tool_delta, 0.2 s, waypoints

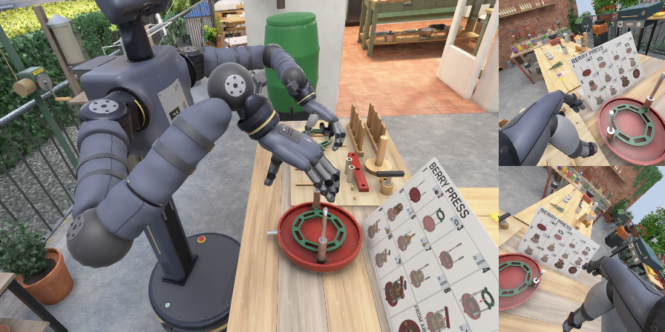R 60 358 414, 0 100 0, 96 0 -28, 96, tips 15 -12 123, 21 106 124, 4 106 125, -13 107 122, -28 104 102. L 175 491 740, -12 92 -37, -95 1 32, 68, tips 15 -4 124, 24 -85 125, 6 -88 125, -10 -40 66, -22 -39 60. Base. Camera 745, -6 59 80, 100 10 0

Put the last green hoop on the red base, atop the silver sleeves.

R500500500500500500500 L437502500501495494480t500487500i500512500m500512500r500500500l500500500 B500500500
